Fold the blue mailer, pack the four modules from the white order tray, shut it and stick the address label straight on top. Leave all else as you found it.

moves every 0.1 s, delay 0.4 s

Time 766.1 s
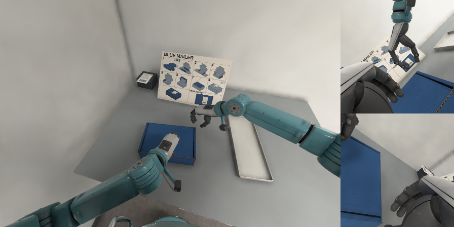C548 R533627349494600501422495562021t516530624i521566625m504568625e602572282 L498624317515593535465538414029t515476625i521432626m504432626e416608254 E500548

R498450481487494492500m500501500 L500500501t500497500i500502500m500501500
R498461485489495494500 Lt500502500i500497500m500499500
R499480492 Lt500501500m500499500
hold
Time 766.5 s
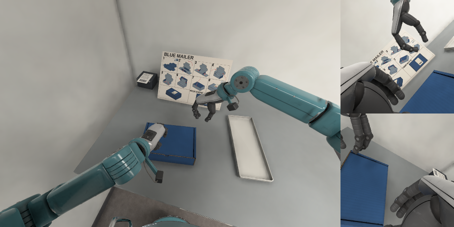C548 R532609342503599484418512556025t515527624i521568626m504567625e602564286 L490616319515593535465538414021t515472624i521436625m504434625e409605256 E500548

hold
hold
B500500499
B500501493
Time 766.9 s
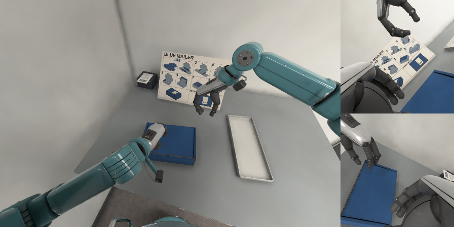C548 R532596336511596473416523549026t515527625i521567626m504568625e600556290 L490616319514593535465538414024t515472624i521434625m504434625e409605256 E500548

B500503481
B501505467
B501506455
B501507444
R500500500 B502509436
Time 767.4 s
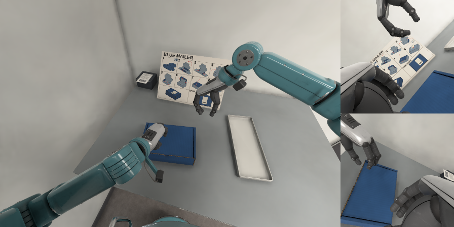C548 R532596336511596473416524549026t515527625i521567626m504568625e599556290 L490616319514593535465538414024t515473624i521433625m504434625e409605256 E500548

B502510430
B502510427
B502510426
B502510428
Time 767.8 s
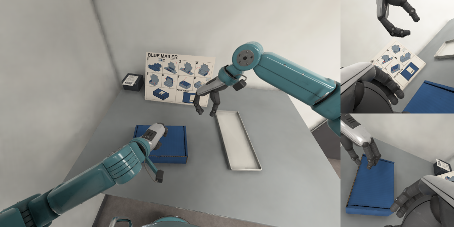C548 R532596336511596473416523549026t515527625i521567626m504568625e599556290 L490616319514593535465538414024t515473624i521433625m504434625e409605256 E500548

B501509433
B501508441
B501507450
B501506461
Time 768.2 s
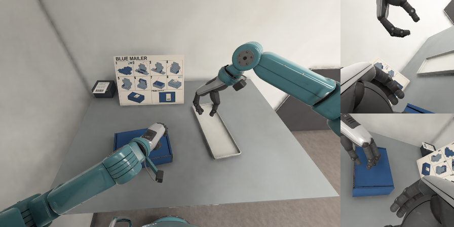C548 R532596336511596473416523549026t515527625i521567626m504568625e599556290 L490616319514593535465538414024t515473624i521433625m504434625e409605257 E500548

B501504473
B501501487
hold
hold
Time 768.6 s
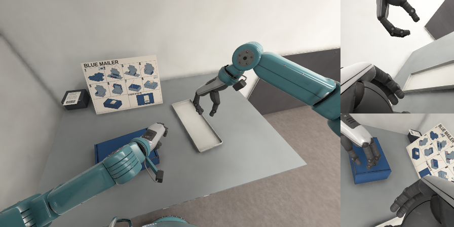C548 R532596336511596473416523549026t515527625i521567626m504568625e599556290 L490616319514593535465538414024t515473624i521433625m504434625e409605257 E500548

hold
hold
hold
L480497507503498500500
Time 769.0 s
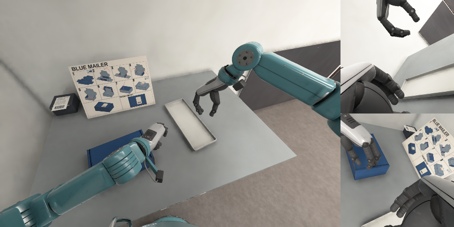C548 R532596336511596473416523549026t515527625i521567626m504568625e599556290 L490616319514593535465538414024t515473624i521433625m504434625e409605256 E500548

L460494514505495500500
L450493517506494499500
L450493517506494499500
L451493517506494500500e464478487
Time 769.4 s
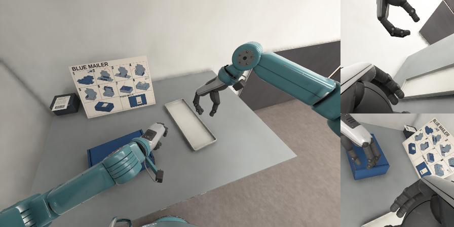C548 R532596336511596473416523549026t515527625i521567626m504568625e599556290 L490616319514593535465538414024t515473624i521433625m504434625e409605256 E500548

L451493517506494500500e466477487
L451493517507494500500e470477485
L451493517507493500500e473477484
L451493517507493500500
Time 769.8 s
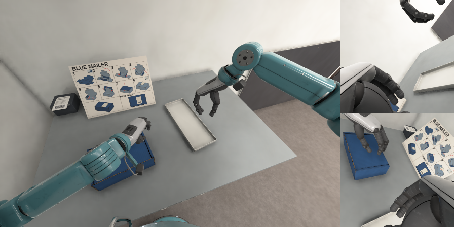C548 R532596336511596473416523549026t515527625i521567626m504568625e599556290 L471613326512590543472544415024t515473624i521433625m504434625e395599251 E500548

L451493517506494500500
L451494517506494500500
L450493517506494500500
L450493517506494500500
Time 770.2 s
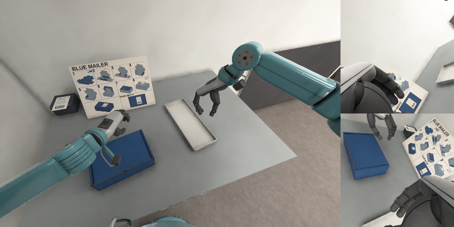C548 R532596336511596473416523549026t515527625i521567626m504568625e599556290 L451610334508585552479552417024t515473624i521433625m504434625e382589246 E500548

L451493517507493499500e491488490
L451494517507493500500
L451494517506494500500
L451493517506494500500
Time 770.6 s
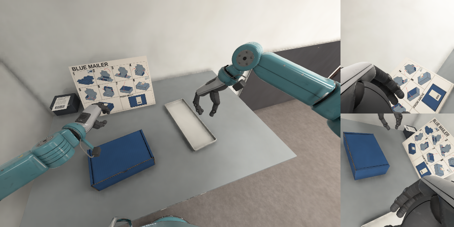C548 R532596336511596473416523549026t515527625i521567626m504568625e599556290 L430607341504580560486560421024t515473624i521433625m504434625e374580240 E500548

L451493517507493500500
L451494517507493500500
L451494517506494500500
L451493517506494499500
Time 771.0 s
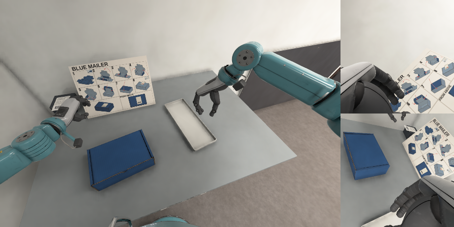C548 R532596336511596473416523549026t515527625i521567626m504568625e599556290 L409604349499574567494567426024t515473624i521433625m504434625e371576236 E500548

L451493518506493499500
L452493518507493500500
L452493517507493500500
L451493517506494500500
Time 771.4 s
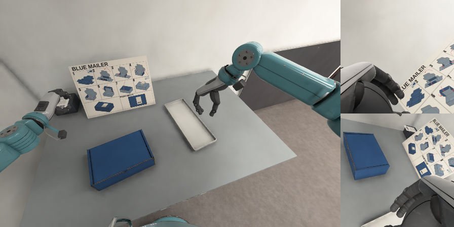C548 R532596336511596473416523549026t515527625i521567626m504568625e599556290 L388601357493568573500573432024t515473624i521433625m504434625e373579235 E500548

L450493518506494500500
L451493518506493500500
L455494516506493500500
L472496510504496500500
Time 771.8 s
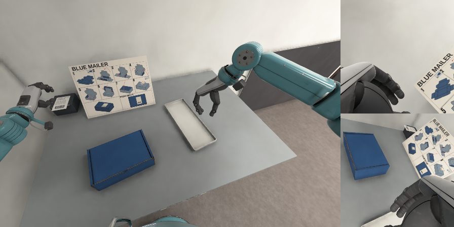C548 R532596336511596473416523549026t515527625i521567626m504568625e599556290 L367598364487561578507579439024t515473624i521433625m504434625e377585240 E500548

hold
hold
hold
hold
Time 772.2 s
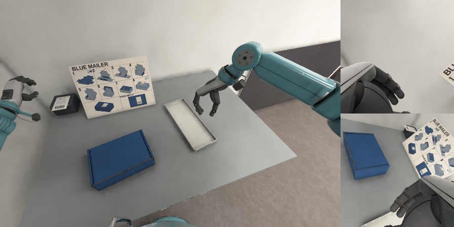C548 R532596336511596473416524549026t515527625i521567626m504568625e599556290 L345594373480554582513584448024t515473624i521433625m504434625e384588255 E500548

R500502500 L499502500
R500508500e498515500 L499508500e500507500
R500515500e497528501 L500515500e498514500
R500522501e497535502 L501523501e498520499
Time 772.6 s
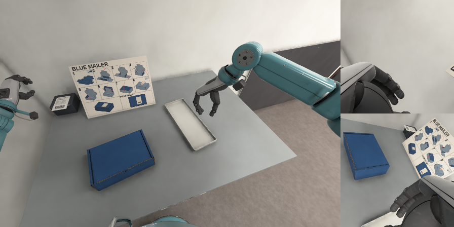C548 R532596336511596473416523549026t515527625i521567626m504568625e599556290 L345594373479553582513585448024t515473624i521433625m504434625e384588256 E500548

R500526501e498535502 L500527501e499523500
R500527500e499533502 L500527500e499523500
R500524500e499530502 L500523500e498522499
R500520500e499527503 L500520500e497521499
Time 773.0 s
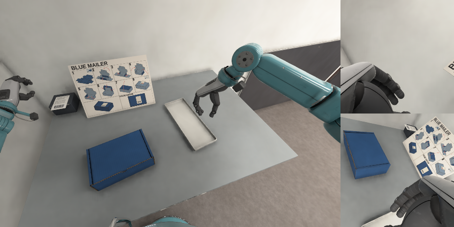C548 R532597336511596473416523549026t515527625i521567626m504568625e599559290 L344595372479553582513585448024t515473624i521433625m504434625e384588255 E500548

R500521500499500500500e500527503 L499521500e497521499
R500522500e500528503 L499522500e498522499
R500521500e500528503 L500520500e497522499
R500520500e500528503 L501521500e497522499
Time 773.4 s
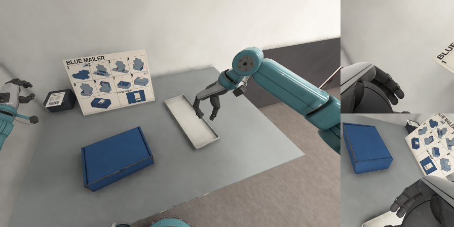C548 R532599333511596473416523549026t515527625i521567626m504568625e598563288 L344597370479553582513585448024t515473624i521433625m504434625e384588252 E500548

R500520500e500527504 L500520500e497521499
R500519500e500528504 L500519500e497521498
R500515499e500526505 L500514500e495519497
R500508499501500500500e499519504 L500508500e495513497
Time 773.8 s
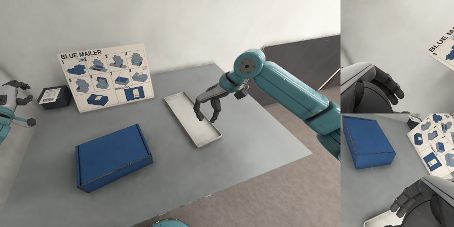C548 R532598330511595472416524549026t515527625i521567626m504568625e598566286 L344596367479553582513585448024t515473624i521433625m504434625e383588249 E500548

Re499509502 L500501499
hold
hold
hold
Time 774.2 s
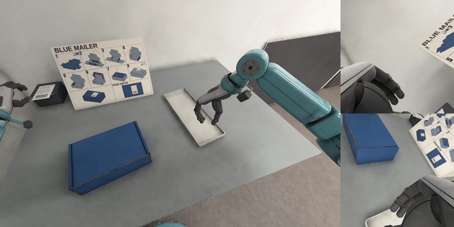C548 R532596326511596472416524549026t515527625i521567626m504568625e598569284 L344594363479553582513585448024t515473624i521433625m504434625e381588243 E500548

hold
L500502501
R500506500e498509501 L500507501e500505501
R500515501499500500500e497521502 L500516501e499513500
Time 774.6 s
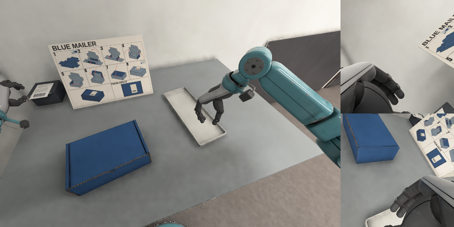C548 R532595325511596473416523549026t515527625i521567626m504568625e598569284 L344593362479553582513585449024t515473624i521433625m504434625e380587243 E500548

R499524501e497530504 L500524501499500500500e499520500
R500525501e499531504 L500525501e499523500
R500523500e500529504 L500522500e498523499
R500516500e500525505 L500516499e497520498
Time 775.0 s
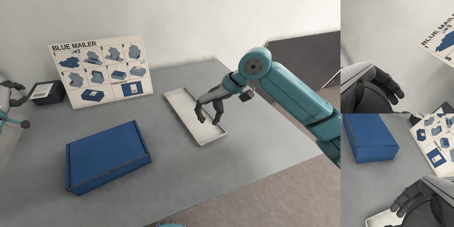C548 R532596325511596473416523549026t515527625i521567626m504568625e598569284 L344594362479553582513585449024t515473624i521433625m504434625e380587243 E500548

R500507499501500500500e499515503 L500507499501500500500e498511498
hold
L500498499
hold
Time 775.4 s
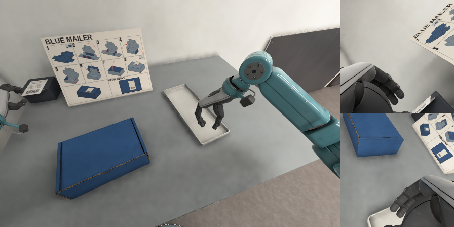C548 R532597321511595472416524549026t515527625i521567626m504568625e597573281 L344595358479554582513584448024t515473624i521433625m504434625e380587239 E500548

hold
hold
L496508510
L493514520
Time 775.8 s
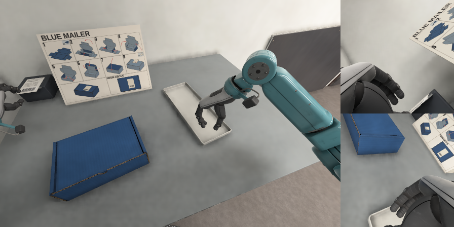C548 R532595320511596474416523549026t515527625i521567626m504568625e597574281 L344593357479553582513585449024t515473624i521433625m504434625e379587237 E500548

L492512524
L494506522
L494502520
L495501518
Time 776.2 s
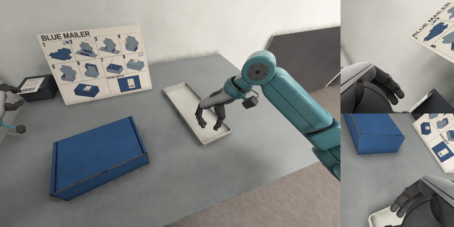C548 R532595320511596473416523549026t515527625i521567626m504568625e597574280 L343595360479553582513585449024t515473624i521433625m504434625e380586243 E500548

L497501511
hold
L500500500
hold
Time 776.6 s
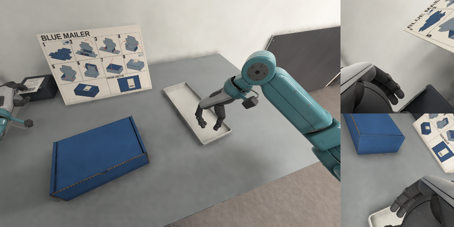C548 R532595320511596473416523549026t515527625i521567626m504568625e597574280 L341598368479553582513585449024t515473624i521433625m504434625e381584251 E500548

hold
Lt500496500i500504500m500505500
hold
Lt500496500m500505500
Lt500497500i500504500m500505500
Lt500497500m500505500
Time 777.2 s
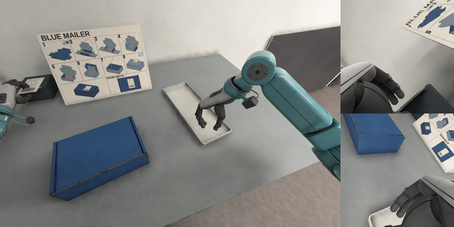C548 R532596320511596473416523549026t515527625i521567626m504568625e597574280 L340598370479553582513585449024t515473624i521433625m504434625e381582255 E500548

Lt500497500i500504500m500505500
Lt500496500i500504500m500505500
Li500504500m500505500
Lt500496500i500504500m500501500
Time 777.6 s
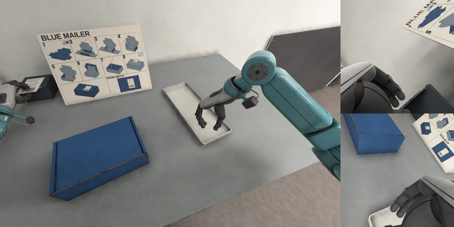C548 R532596320511596473416523549026t515527625i521567626m504568625e597574280 L340598370479553582513585449014t515468624i521438625m504440625e381582255 E500548

Lt500496500i500504500
Lt499500500i500504500
hold
Lt500496499i500502499m500503499
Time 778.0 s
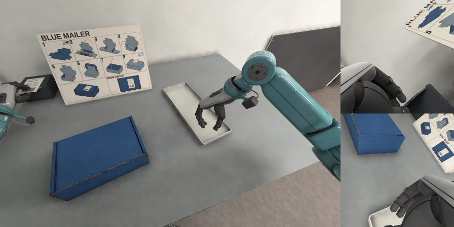C548 R532596320511596473416523549026t515527625i521567626m504568625e597574280 L340598370479553582513585449005t516464624i521443625m504445626e381582255 E500548

Lt501491497i500503498m500504498
Lt501488496i499505497m500504498
Lm500505498
Lt501492498i499506498
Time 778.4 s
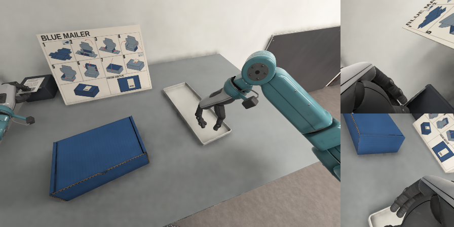C548 R532596320511596473416523549026t515527625i521567626m504568625e597574280 L340598370479553582513585449004t515464625i521446626m504445626e381582255 E500548

hold
hold
hold
hold
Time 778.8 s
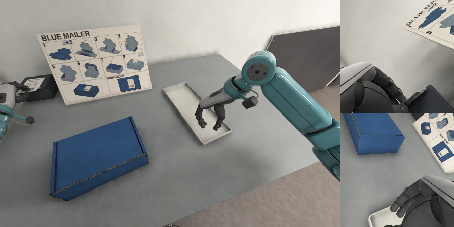C548 R532596320511596473416523549026t515527625i521567626m504568625e597574280 L340597370479553582513585449000t515460623i521446625m504445626e381582255 E500548

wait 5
L499498501
L499491502
L499485504
L498481505i500506498m501505498
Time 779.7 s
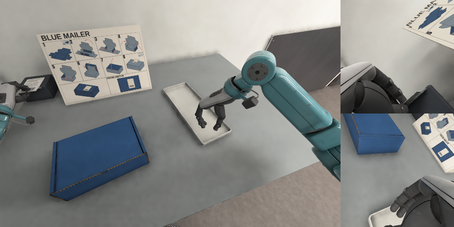C548 R532596320511596473416523549026t515527625i521567626m504568625e597574280 L340597370479553582513585449000t515460624i521446625m504445626e381582255 E500548

L499477504
L499473502
L500469500
L501468498
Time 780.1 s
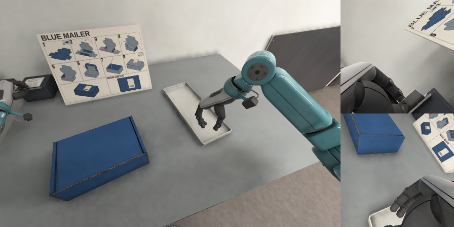C548 R532596320511596473416523549026t515527625i521567626m504568625e597574280 L340592372479553582513585449000t515459623i521447625m504447625e380580255 E500548

L502468494
L503468489
L503474489
L502487495
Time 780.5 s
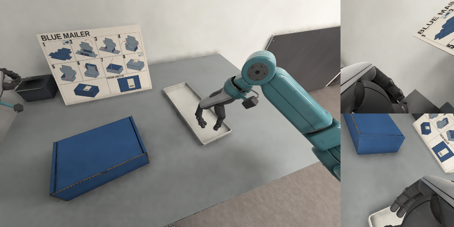C548 R532596320511596473416523549026t515527625i521567626m504568625e597574280 L340582372479553582513585449000t515459624i521447625m504448625e377576254 E500548

hold
hold
hold
hold
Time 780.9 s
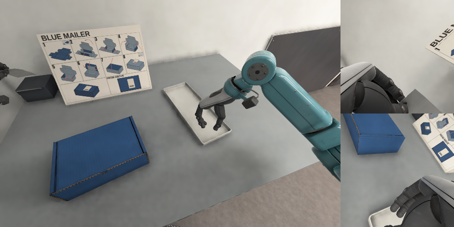C548 R532595320511596473416523549026t515527625i521567626m504568625e597574280 L341570369479553582513585448000t515459624i521447625m504448625e372571248 E500548

hold
L499500500
L498499499
hold
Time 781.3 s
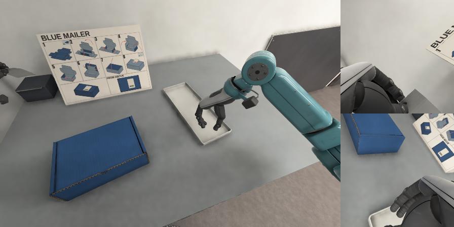C548 R532596320511596473416523549026t515527625i521567626m504568625e597574280 L341570369479553582513585449000t515459624i521447625m504448625e371571248 E500548

hold
hold
R500498500 L500499500
R500493500e499494499 L500494500e501496500
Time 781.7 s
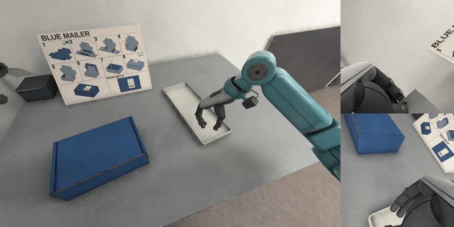C548 R532596320511596473416523549026t515527625i521567626m504568625e597574280 L340570368479553582513585449000t515459624i521447625m504448625e371570248 E500548

R500487500e498487498 L500486499e502489500
R500481499e497480496 L500479499e502482500
R500477499e497477496 L500476499e502477500
R500473500e496474497 L500473500501500500500e501475500
R500475500501500500500e497475496 L500475500e501475500
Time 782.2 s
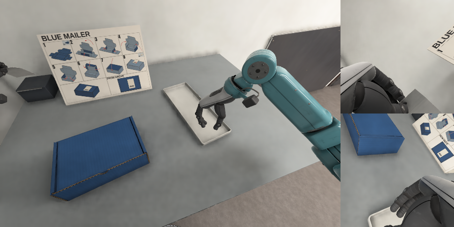C548 R532595320511596473416523549026t515527625i521567626m504568625e597574281 L340569369479553582513585449000t515459624i521447625m504448625e371571248 E500548

R500476500e497476496 L501477500e501474500
R500478500e497477496 L501478500e501475500
R500480500e497477496 L500479500e502476500
R500481500e497478496 L500480500e502477500
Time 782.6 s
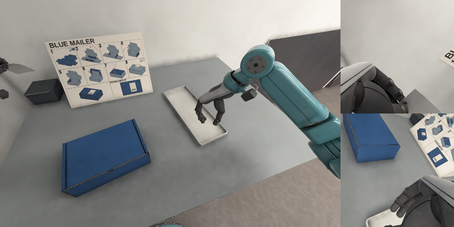C548 R532593324511596473416523549026t515527625i521567626m504568625e595574284 L340567373479552583513585449000t515459624i521447625m504448625e372571252 E500548

R500479500e497477497 L500479500e502476500
R500478500e497477497 L500479500e502476500
R500479500e497477497 L500479500e502476501
R500480500e497478497 L500480500e502476501
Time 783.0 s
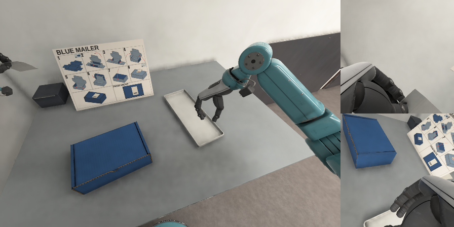C548 R532594328511596474416523549026t515527625i521567626m504568625e594573285 L340567376479552583513585450000t515459624i521447625m504448625e373570256 E500548

R500480500e497478497 L500481500499500500500e502477501
R500480500e496479497 L500481500e502477501
R500480500499500500500e496479497 L500480500e503477501
R500480500e496478497 L500480501e503477502
